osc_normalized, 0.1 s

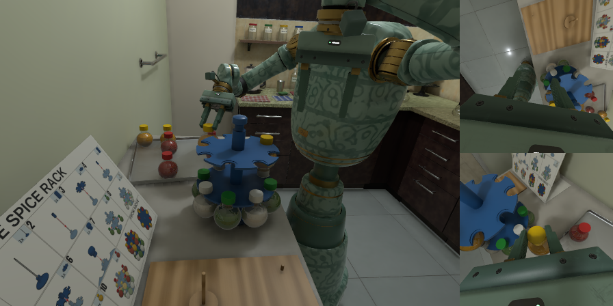R 507 -22 221, 50 56 -66, 75 -66 0, 35. L 422 403 391, 1 0 -100, 75 -67 1, 60. Base. Camera 738 778 510, -33 -84 -42, -94 34 4

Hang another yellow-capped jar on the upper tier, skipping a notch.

[-0.008, 0.087, 0.031, -0.004, 0.001, 0.045, 0.54, 0.000, 0.000, 0.000, 0.000, 0.000, 0.000, -0.09, 0.000, 0.000, 0.000]
